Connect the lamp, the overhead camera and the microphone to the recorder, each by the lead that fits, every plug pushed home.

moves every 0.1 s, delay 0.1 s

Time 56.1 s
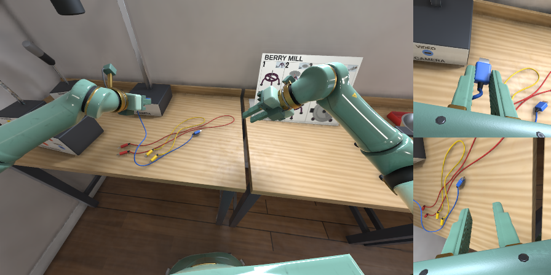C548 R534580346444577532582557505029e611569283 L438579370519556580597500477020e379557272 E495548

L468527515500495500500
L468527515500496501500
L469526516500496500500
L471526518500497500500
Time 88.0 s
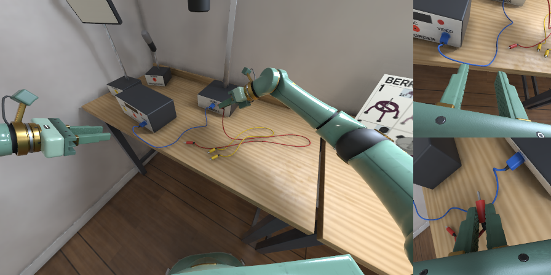C548 R512589377430566529565541564011e591563301 L423574323550558564579500439036e360537225 E495548

B504504500
B506506500
B508509501
B510511501
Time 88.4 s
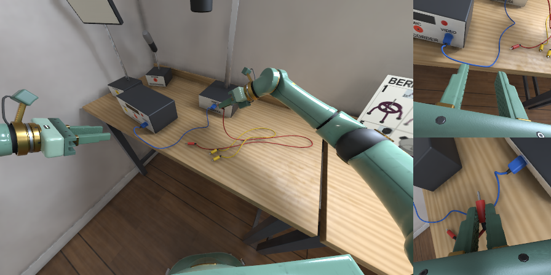C548 R512589377430566529565541564011e591563300 L423574323550558564579500439036e360537224 E495548

B512513500
B514516500
B516518500
B519520500
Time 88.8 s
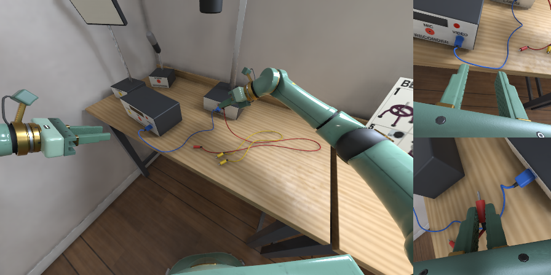C548 R512589377430565529565541564011e591563300 L423574323550558564579500439036e360537224 E495548

B520522500
B521523500
B523525500
B524527501
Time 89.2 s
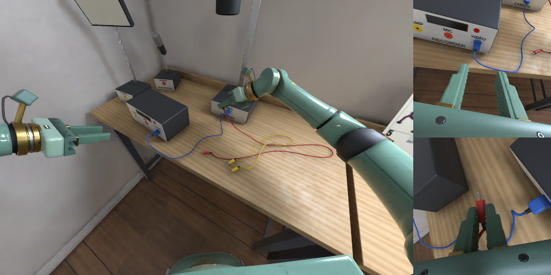C548 R512589377430566529565541564011e592564300 L423574323550558564579500439036e361537224 E495548

B525528501
B526528500
B527529500
B528530500
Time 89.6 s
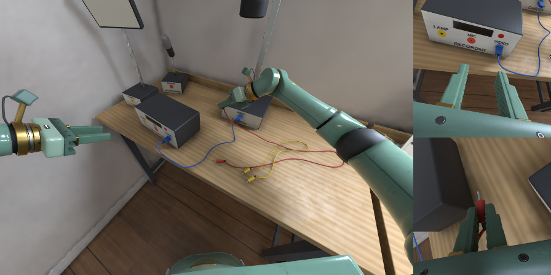C548 R512589377430566529565541564011e592564299 L423574323550558564579500439036e361537223 E495548

B528530500
B527530501
B527530501
B528530500
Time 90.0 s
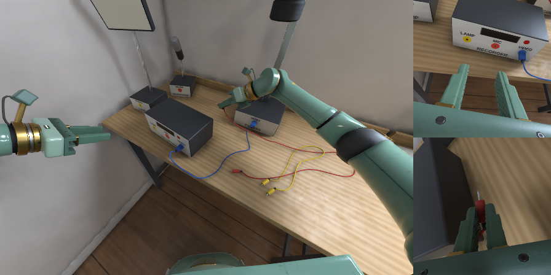C548 R512589377430566529565541564011e592563299 L423575323550558564579500439036e361537223 E495548

B527530500
B526529500
B526528500
B524527501
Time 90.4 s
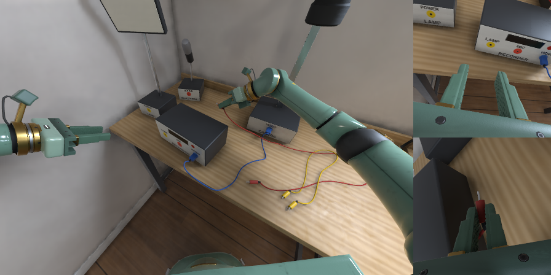C548 R512589377430566529565541564011e592564299 L423574323550558564579500439036e361537223 E495548

B523526501
B522524500
B521522500
B519521500
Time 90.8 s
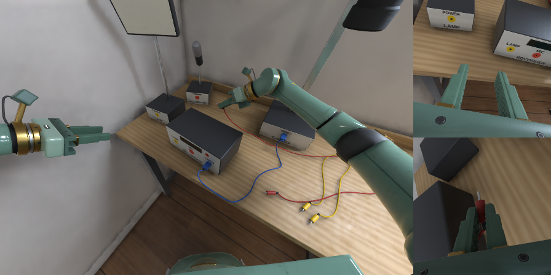C548 R512589377430566529565541564011e592563300 L423575323550558564579500439036e361537224 E495548

B517519500
B515516500
L501499499 B513514501
B511512501
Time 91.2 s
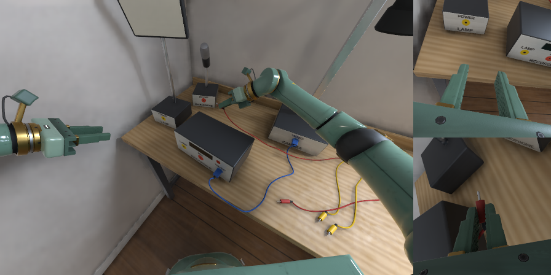C548 R512589377430566529565541564011e592563300 L423575323550558564579500439036e361537224 E495548

B509510500
B507508500
B505505500
hold
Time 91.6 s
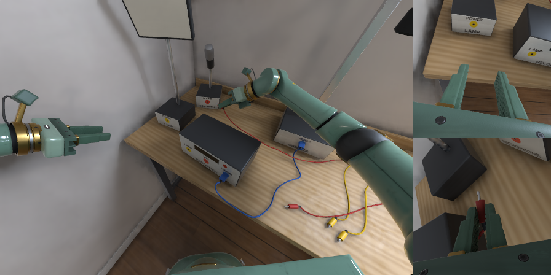C548 R512589377430566529565541564011e591563300 L423575323550558564579500439036e360537224 E495548

hold
hold
hold
hold
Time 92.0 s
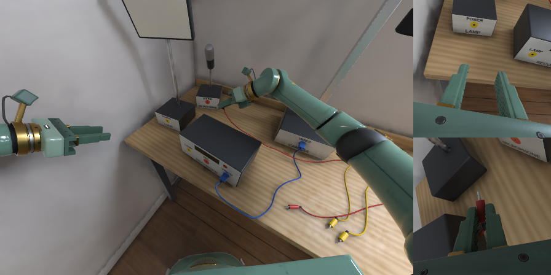C548 R512589377430566529565541564011e590564301 L423574323550558564579500439036e360537225 E495548

hold
hold
R499499507499504501500
R496500515497508502500
R493502521497512503500
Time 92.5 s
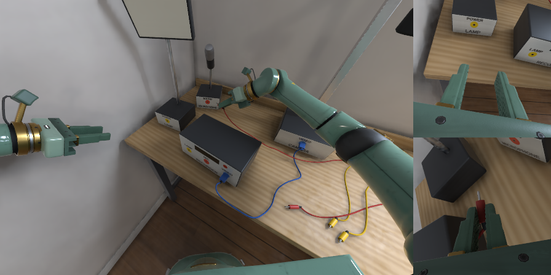C548 R512589378431565530566542562011e590563301 L423574323550558564579500439036e359537225 E495548

R490504523497516503500
R488507521496518504500
R487510517496518504500
R486514514497518504500
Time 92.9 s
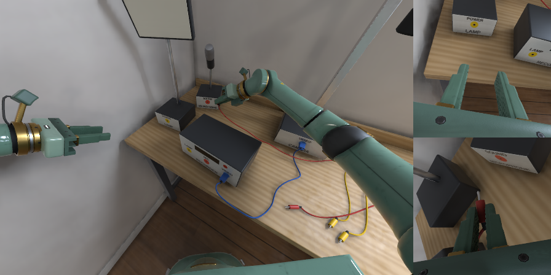C548 R508591387435564540575549544011e582564304 L423574323550558564579500439036e360537225 E495548

R485516511497518504500
R486517509497518504500
R487517508497518504500
R489517507497517505500
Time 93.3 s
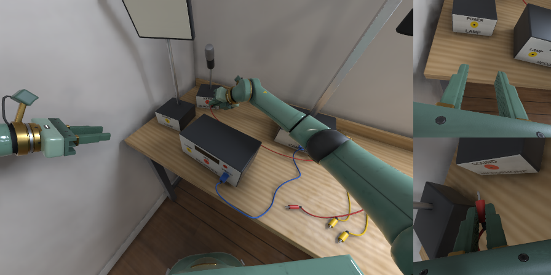C548 R502598393443563553581556520011e575569304 L423574323550558564579500439036e360537225 E495548

R491516507497517505500
R495515507497516504500
R497511508497514504500
R500508507498511503500
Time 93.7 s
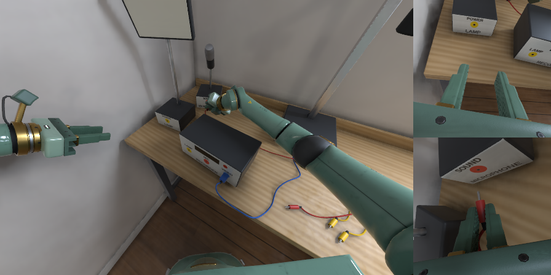C548 R498605396453562563579562497011e567573303 L423574323550558564579500439036e360537225 E495548

R501505504498508502500
R501502502499504501500
hold
hold
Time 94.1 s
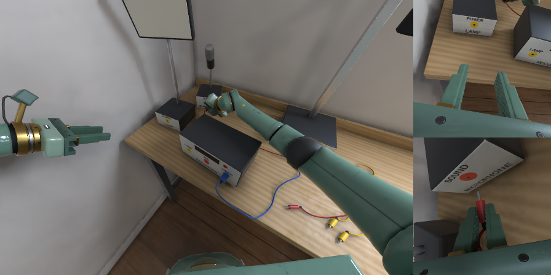C548 R498608399459563566575564486011e563574303 L423574323550558564579500439036e360537225 E495548

hold
hold
hold
R501499500
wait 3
